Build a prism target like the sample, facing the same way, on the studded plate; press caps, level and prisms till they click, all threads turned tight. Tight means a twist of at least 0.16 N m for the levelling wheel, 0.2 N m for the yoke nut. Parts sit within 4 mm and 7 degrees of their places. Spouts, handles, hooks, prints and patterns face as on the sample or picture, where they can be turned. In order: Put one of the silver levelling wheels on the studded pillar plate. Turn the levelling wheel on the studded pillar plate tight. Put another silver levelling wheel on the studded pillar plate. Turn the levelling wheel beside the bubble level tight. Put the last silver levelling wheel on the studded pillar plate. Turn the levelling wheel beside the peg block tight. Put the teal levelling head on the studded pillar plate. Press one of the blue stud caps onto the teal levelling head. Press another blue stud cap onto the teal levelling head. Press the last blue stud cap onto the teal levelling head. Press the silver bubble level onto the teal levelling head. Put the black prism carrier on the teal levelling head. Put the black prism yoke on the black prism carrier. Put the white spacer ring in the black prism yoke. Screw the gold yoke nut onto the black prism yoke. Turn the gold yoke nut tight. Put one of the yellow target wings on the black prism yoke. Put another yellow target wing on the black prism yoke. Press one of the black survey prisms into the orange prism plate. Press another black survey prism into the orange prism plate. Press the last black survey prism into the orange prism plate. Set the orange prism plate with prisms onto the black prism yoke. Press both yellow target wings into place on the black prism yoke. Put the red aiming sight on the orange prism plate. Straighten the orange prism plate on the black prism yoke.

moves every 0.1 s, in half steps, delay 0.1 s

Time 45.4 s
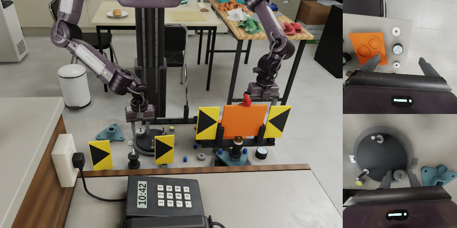C536 R474685469500600500402500481043e405592501 L598667487500600500600500506110e595567556

R498500500500500500460
R498500500500500500460
R500498500500500500460
R499498502
hold
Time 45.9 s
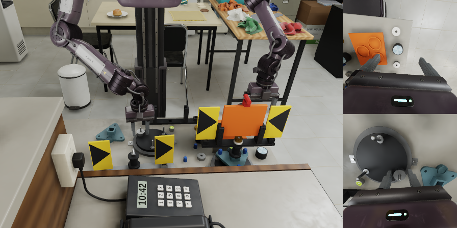C536 R474685469500600500402500481043e405592501 L598667487500600500600500506110e595567556

R499500502500500500465
hold
hold
R498500500500504498500e502504508
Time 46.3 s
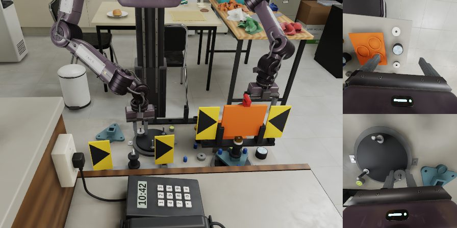C536 R474685469500600500402500481030e405592501 L598667487500600500600500506110e595567556

R498500500500526498500
R498500500500552500500
R498500500500578500500
R498500500500598498500
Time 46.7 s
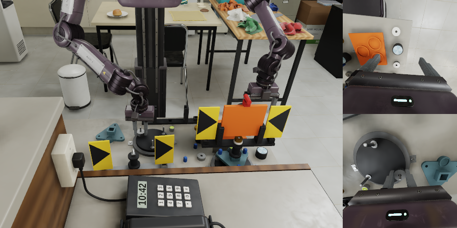C536 R474685469500600500400500509029e406594505 L598667487500600500600500506110e595567556

R498500500500606500500
R498500500500608500500
R498500500500608498500
R498500500500608500500
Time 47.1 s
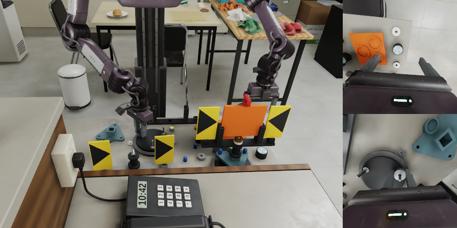C536 R474685469500600500438500579029e409597517 L598667487500600500600500506110e595567556

R498500500500606500500
R498500500500606498500
R498500500500606500500
R498500500500606500500
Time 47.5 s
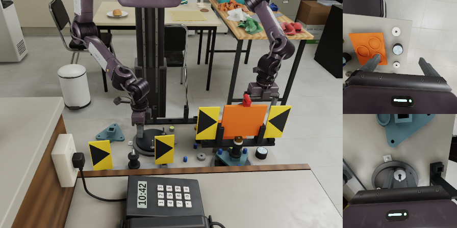C536 R474685469500600500517500599029e414598527 L598667487500600500600500506110e595567556

R498500500500606500500
R498500500500606500500e541500531
R498500500500606500500
R498500500500606500500
